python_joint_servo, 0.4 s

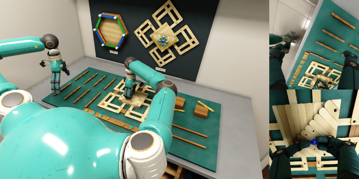R joints 110 27 -73 61 87 -89 -117, 590 14 840, 0 0 -100, -100 8 0, 16, tips 0 -18 130, 12 14 131, -12 15 131. L joints 122 105 -81 124 -70 92 66, 392 338 983, 1 0 -100, 94 33 1, 126, tips 0 88 138, 12 -86 139, -12 -87 139. Torso joints 394. Base. Camera -162 -289 1507, 75 28 -60, 36 -93 2
right.servo_j([1.926, 0.464, -1.269, 1.067, 1.513, -1.559, -2.049])
right.gripper.move(0.016)
right.move_thumb(0.000, -0.018, 0.130)
right.move_index(0.012, 0.014, 0.131)
right.move_middle(-0.012, 0.015, 0.131)
left.servo_j([2.132, 1.832, -1.417, 2.168, -1.219, 1.606, 1.151])
left.gripper.move(0.126)
left.move_thumb(0.000, 0.088, 0.138)
left.move_index(0.012, -0.086, 0.139)
left.move_middle(-0.012, -0.087, 0.139)
torso.move(0.394)
base.move(0.000, 0.000, 0.000)

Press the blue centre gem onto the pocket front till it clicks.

right.servo_j([1.930, 0.466, -1.266, 1.068, 1.515, -1.563, -2.048])
right.move_thumb(0.000, -0.017, 0.130)
right.move_index(0.012, 0.015, 0.131)
